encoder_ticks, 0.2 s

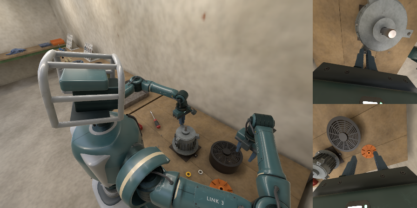R joints 89 63 -81 93 -90 98 -140, 476 -361 253, 0 1 -100, -16 -99 -1, 50. L joints 92 16 -98 85 -88 82 153, 482 24 181, 1 -1 -100, -99 11 -1, 9. Torso joints 444. Base. Camera -29 -423 869, 46 64 -61, 76 -64 -10
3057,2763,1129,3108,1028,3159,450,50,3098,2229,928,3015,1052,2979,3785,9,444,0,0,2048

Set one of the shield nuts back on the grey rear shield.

3057,2763,1129,3108,1028,3159,450,50,3092,2229,924,3014,1047,2973,3785,0,444,0,0,2048
